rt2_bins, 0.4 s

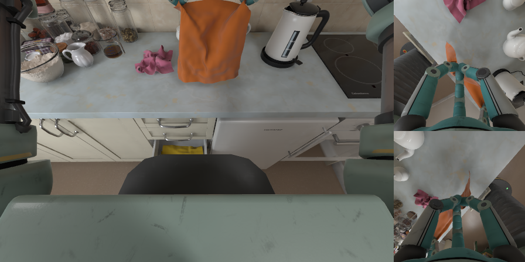R 609 -145 1223, 17 -1 -99, -99 0 -17, 0, tips 0 -2 146, 0 7 144, -9 -2 146. L 609 47 1223, 17 -1 -99, 99 1 17, 0, tips 0 5 147, 7 -5 146, -6 -3 146. Base. Head 0 60. Camera 94 -1 1386, 50 0 -87, 0 -100 0

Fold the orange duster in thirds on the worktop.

0 128 128 128 128 128 128 167 128 128 128 128 128 128 128 128 128 128 128 128 128 128 128 165 128 128 128 128 128 128 128 128 128 128 128 128 128 128
